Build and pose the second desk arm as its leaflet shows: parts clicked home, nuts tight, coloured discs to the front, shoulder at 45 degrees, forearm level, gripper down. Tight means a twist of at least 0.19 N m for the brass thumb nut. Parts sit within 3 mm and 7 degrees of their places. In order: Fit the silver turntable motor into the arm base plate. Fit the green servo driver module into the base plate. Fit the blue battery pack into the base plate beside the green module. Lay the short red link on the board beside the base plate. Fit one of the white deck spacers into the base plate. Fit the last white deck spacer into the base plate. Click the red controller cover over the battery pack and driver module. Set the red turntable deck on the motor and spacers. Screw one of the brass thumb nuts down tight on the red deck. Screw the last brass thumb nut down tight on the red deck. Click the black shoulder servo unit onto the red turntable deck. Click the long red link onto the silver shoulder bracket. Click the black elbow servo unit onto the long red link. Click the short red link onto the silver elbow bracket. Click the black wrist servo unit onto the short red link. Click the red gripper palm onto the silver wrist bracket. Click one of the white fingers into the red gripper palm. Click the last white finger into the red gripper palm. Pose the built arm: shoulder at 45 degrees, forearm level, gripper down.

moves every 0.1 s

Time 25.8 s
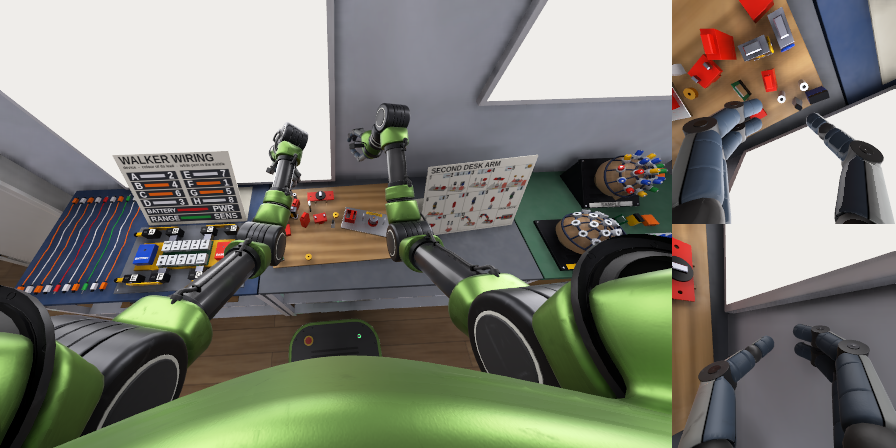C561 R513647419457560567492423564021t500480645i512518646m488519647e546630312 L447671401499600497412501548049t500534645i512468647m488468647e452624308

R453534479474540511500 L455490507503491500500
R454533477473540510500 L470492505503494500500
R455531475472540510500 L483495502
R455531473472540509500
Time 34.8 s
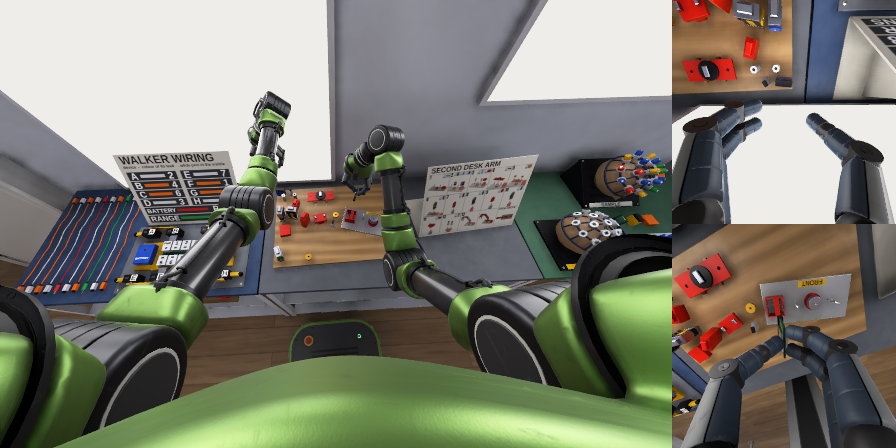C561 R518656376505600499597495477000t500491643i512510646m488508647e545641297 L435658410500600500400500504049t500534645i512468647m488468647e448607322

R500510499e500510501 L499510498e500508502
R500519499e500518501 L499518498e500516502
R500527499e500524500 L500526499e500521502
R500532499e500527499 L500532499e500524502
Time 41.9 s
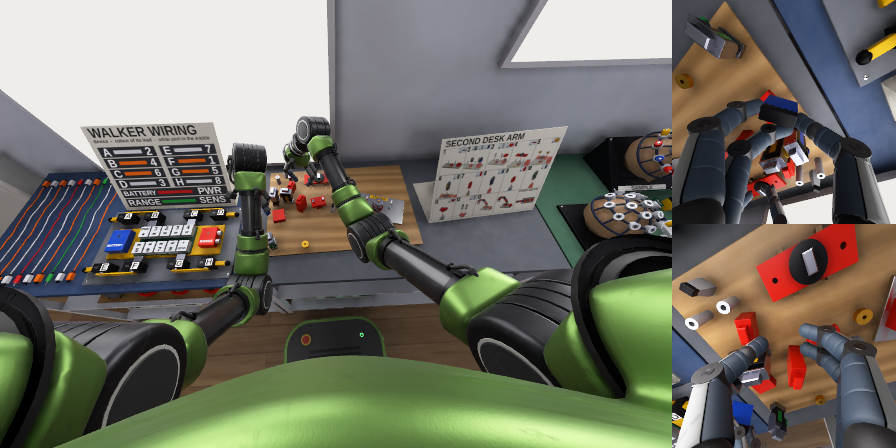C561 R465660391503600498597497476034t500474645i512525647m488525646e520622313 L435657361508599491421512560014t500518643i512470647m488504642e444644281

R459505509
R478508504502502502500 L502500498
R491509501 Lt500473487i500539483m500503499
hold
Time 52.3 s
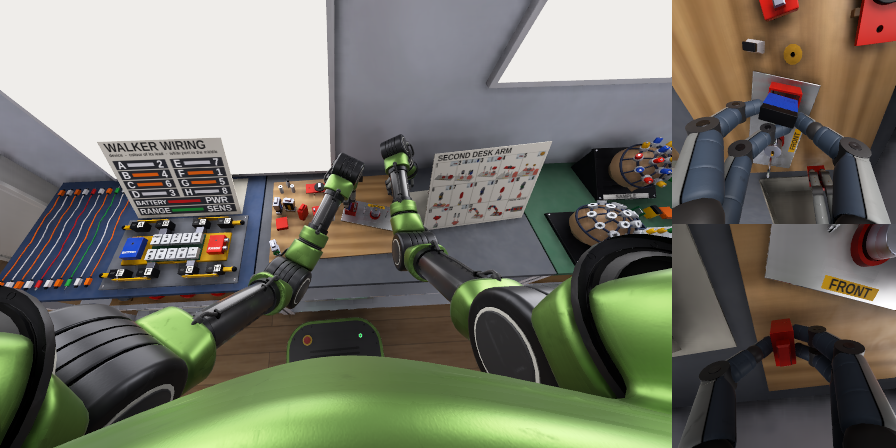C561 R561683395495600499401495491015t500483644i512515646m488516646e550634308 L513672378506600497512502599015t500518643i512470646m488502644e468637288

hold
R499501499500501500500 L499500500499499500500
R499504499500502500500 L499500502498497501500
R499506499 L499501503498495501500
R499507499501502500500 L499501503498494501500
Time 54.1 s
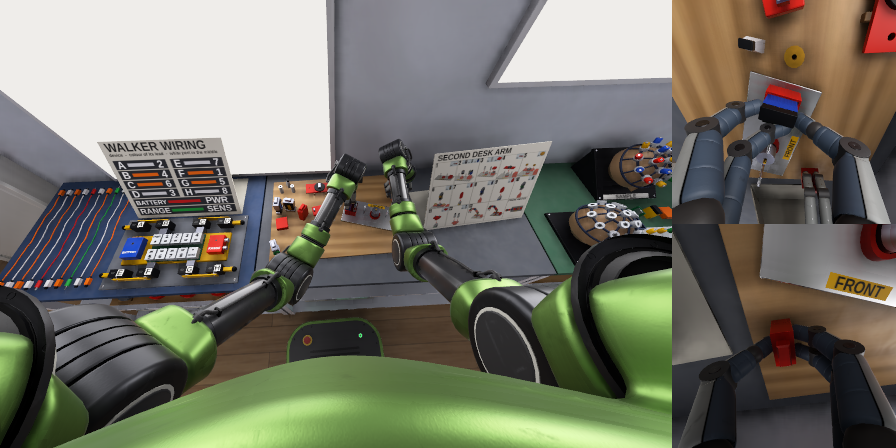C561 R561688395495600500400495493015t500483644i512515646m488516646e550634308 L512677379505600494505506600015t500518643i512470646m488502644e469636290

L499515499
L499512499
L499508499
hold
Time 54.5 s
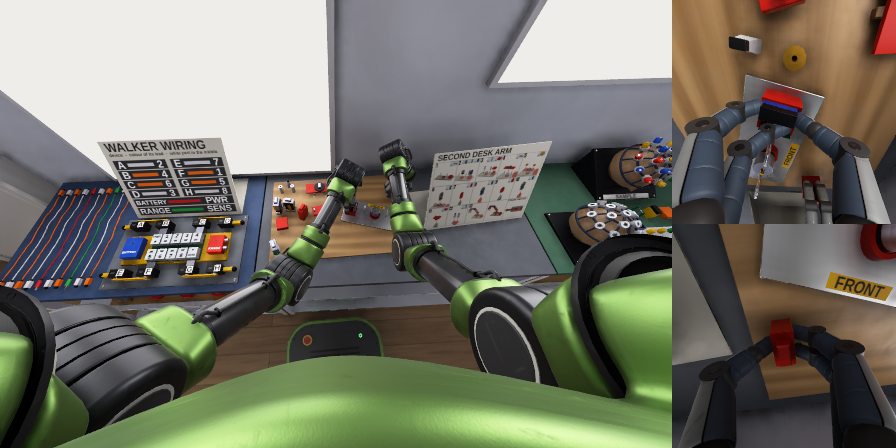C561 R561688395495600500400495493015t500483644i512515646m488516646e550634308 L512681379505600494505506600015t500518643i512470646m488502644e469636289

hold
hold
hold
Rt500515494i500486495m500486494 L499501499t500488495i500522493
Rt500499500i500499500m500499500 L499500498t500501500i500501500
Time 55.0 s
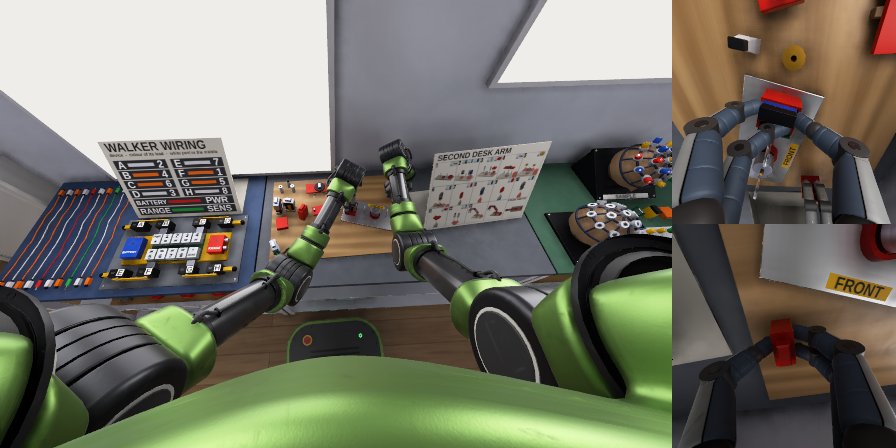C560 R561688396495600500400495493016t500482644i512515646m488516646e550634308 L512681380505600494505505600016t500518643i512469646m488502644e469636289

Rt500498500i500501500m500501500 Lt500502500i500499500m500499500
Rt500498500i500503500m500502500 Lt500503500i500498500m500497500
Rt500497500i500503500m500503500 L499499499t500503500i500497500m500495500
Rt500494500i500508500m500507500 Lt500508501i500493500m500484502
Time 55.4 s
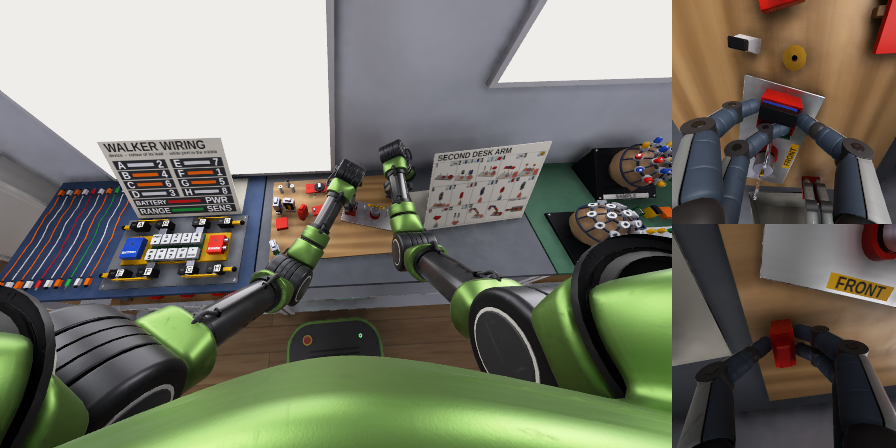C561 R561688395495600500400495493023t500479644i512519646m488519646e550634307 L512681379505600494505506600023t500522644i512466646m488499643e469636289

Rt500493501m500507500 Lt500512501i500490500m500467502
Rt500497501 Lt500509501i500494500m500466501
Rt500499501 Lt500506501i500499500m500476501
Li500504500m500484500
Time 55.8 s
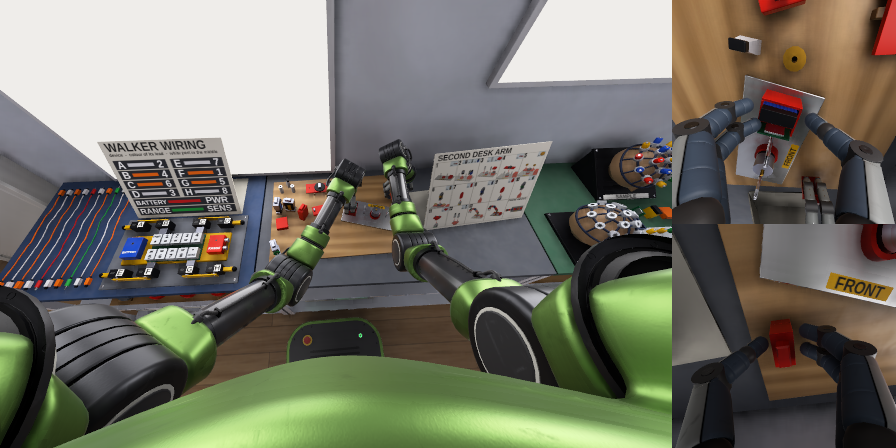C561 R561688395495600500400495493034t500474645i512525646m488525646e550634307 L512681379505600494505506600053t500533645i512459646m488465646e469636289

Ri500501500 Li500506500m500498501
Li500507500m500503501
Lm500505501
hold
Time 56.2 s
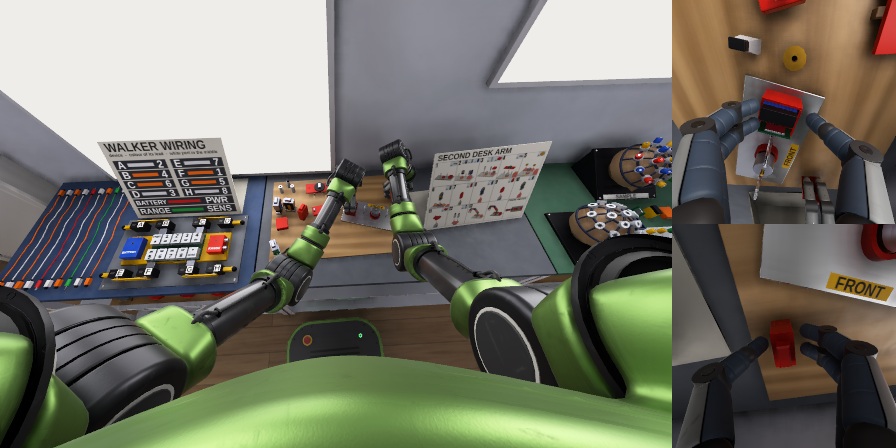C561 R561688395495600500400495493034t500474645i512525646m488525646e550634307 L512681379505600494505506600050t500533645i512466646m488466647e469636289

Lm500502500
Li500501500
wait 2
Rt500491500i500509500m500509500
Rt500488500i500511500m500511500
Rt500490500
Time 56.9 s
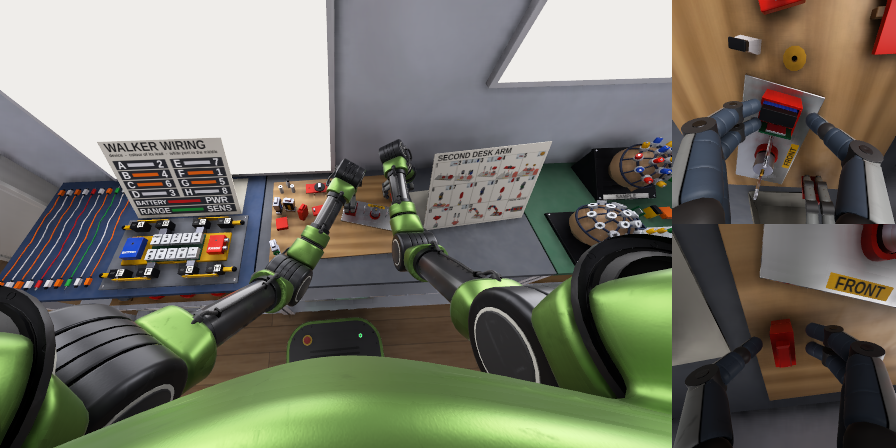C561 R561688395495600500400495493051t500465645i512533647m488533646e550634307 L512681379505600494505506600049t500533645i512467646m488467647e469636289

R500497499 L499498499
R500492499 L499493499
R500485499 L497486501500499500500
R501474499499501500500 L488482506499490501500
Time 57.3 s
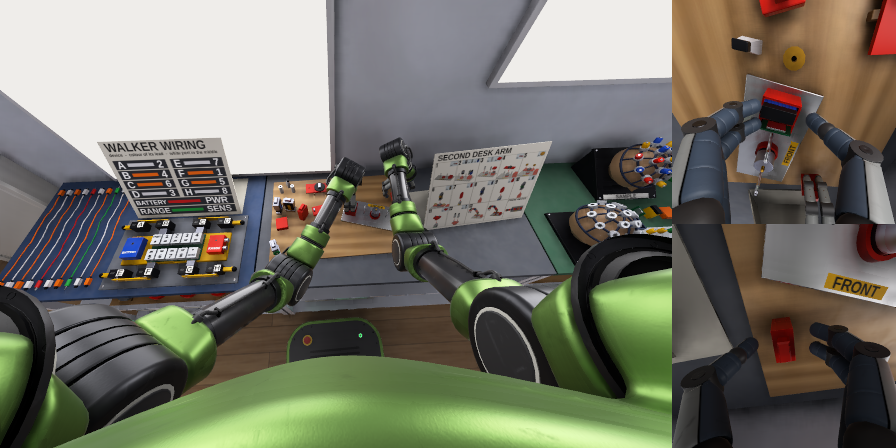C561 R561686395495600500400495494056t500462645i512536646m488536646e550634307 L512679379505600494504506600049t500533645i512467646m488467647e469636289

R503463501497501499500 L475482512498480502500
R508450508493502497500 L456486520497469503500
R515440516490504495500 L441491526497461503500
R523434521489504493500 L430494529498457504500
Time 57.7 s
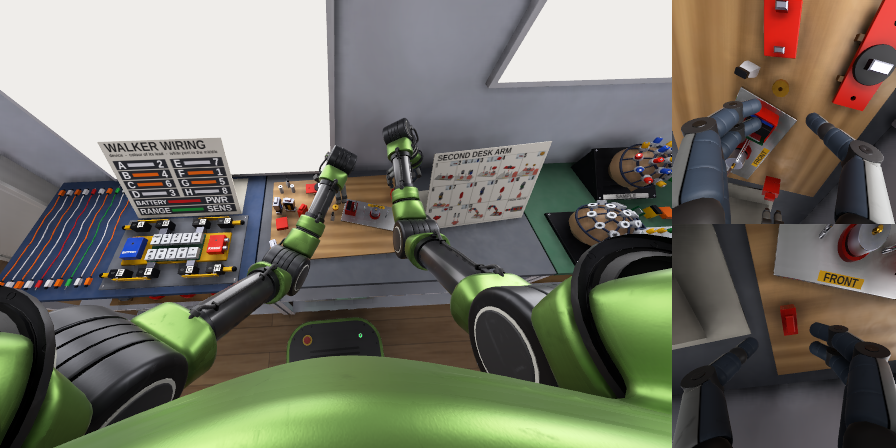C561 R564670398498600493400498497057t500462645i512536646m488536646e551629314 L498675386505600492470509595049t500533645i512467646m488467647e467633294

R529432523491504492500 L426495530499455504500
R537433521494503491500 L423495529500455504500
R543434517498501491500 L423495528502455504500
R549437511502500492500 L422495527503455505500
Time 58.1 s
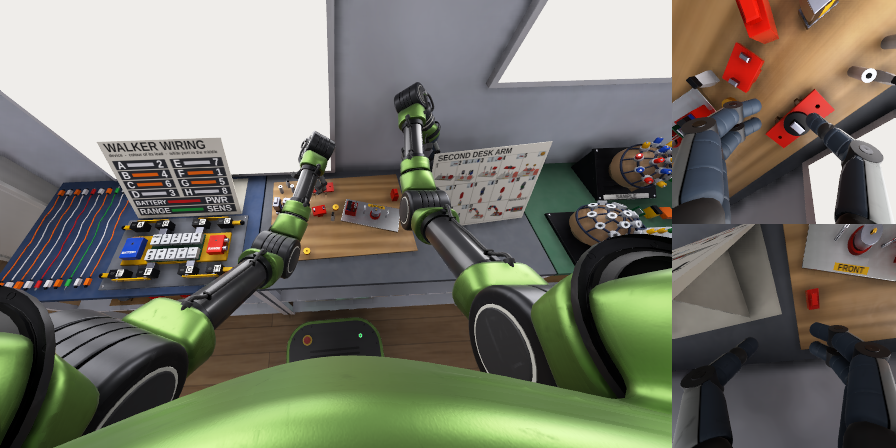C561 R577649405507599487400507499057t500462645i512536646m488536646e553615327 L474674395505600494427507568049t500533645i512467646m488467647e462628302

R554439506504499492500 L425495525504456505500
R557443499505499494500 L436496521504459505500
R560446492504498497500 L450498515504466504500
R562452482503496502500 L469503508503477503500
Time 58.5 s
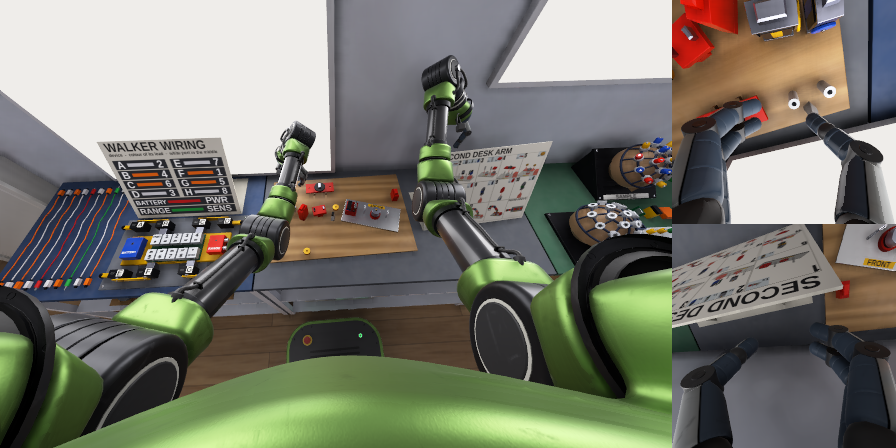C561 R595631405512599492401512498057t500462645i512536646m488536646e561610329 L454673402502600500405502531049t500533645i512467646m488467647e456621311

R564459473502495507500 L484507503
R566473464502495509500 L494507500
R567489459502496509500
R566507458503498508500
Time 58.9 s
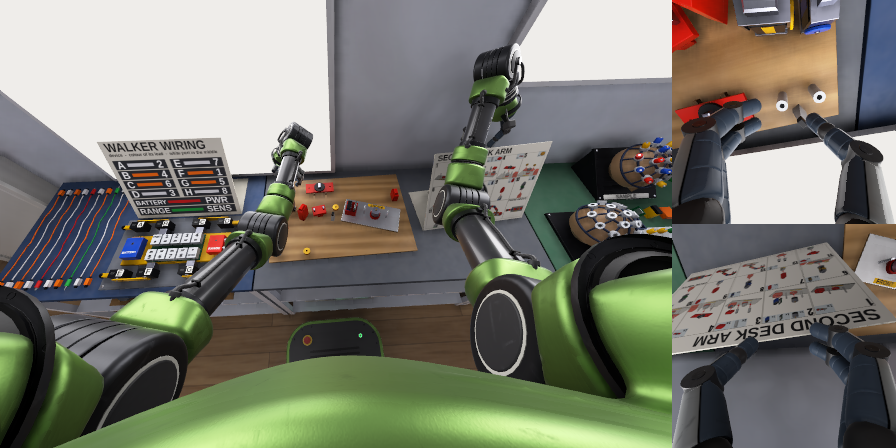C561 R616623395503600494400503493057t500462645i512536646m488536646e574611326 L451675403500600501403500525049t500533645i512467646m488467647e455620312

R562520459503499507500
R553526464504500506500
R543527470504501505500
R530521478
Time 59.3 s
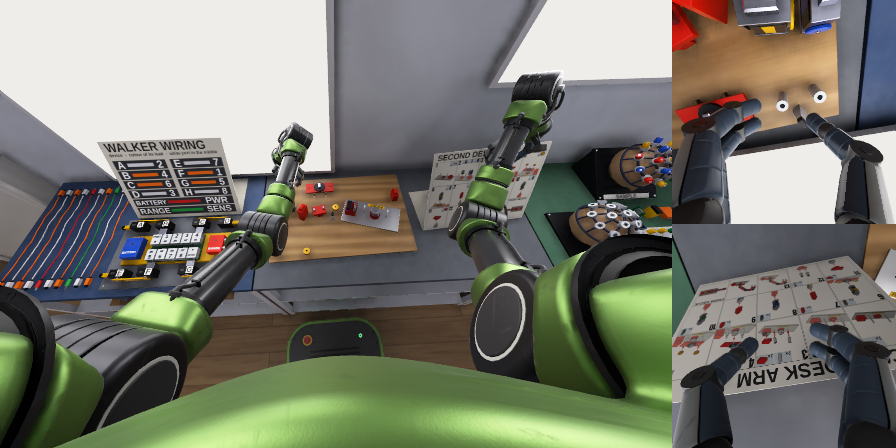C561 R633631384496600498400496493057t500462645i512536646m488536646e584618318 L451675403500600501403500525049t500533645i512467646m488467647e454620312

R520515485502501502500
R511508491
hold
R501500498501500500500
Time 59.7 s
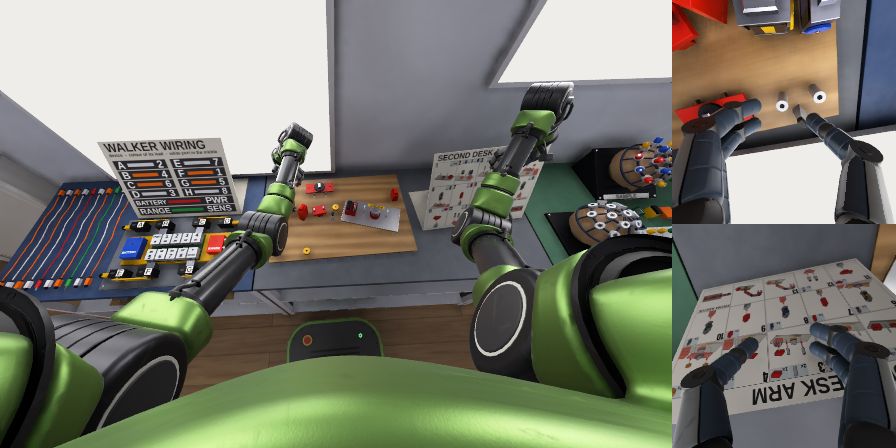C561 R637635382495600500400494494057t500462645i512536646m488536646e587620314 L451675403500600501403500525049t500533645i512467646m488467647e454620312

hold
hold
hold
hold
R499499499 L499508499499500500500t500492500i500508500m500508500
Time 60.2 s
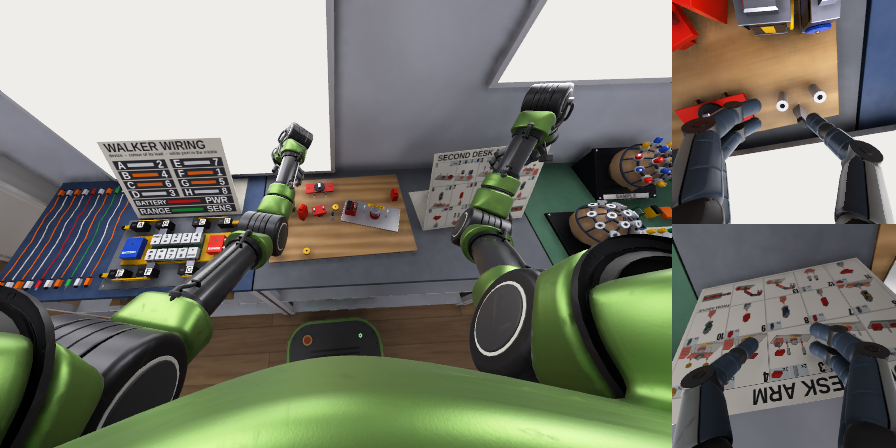C561 R637635382494600500400494494057t500462645i512536646m488536646e587620314 L451675403500600501403500525049t500533645i512467646m488467647e454620312

L499516499t500488500i500512500m500512500
L499523498t500492500i500508500m500508500
L499524498t500491498i500507499m500507499
L499520498t500497500i500503500m500503500
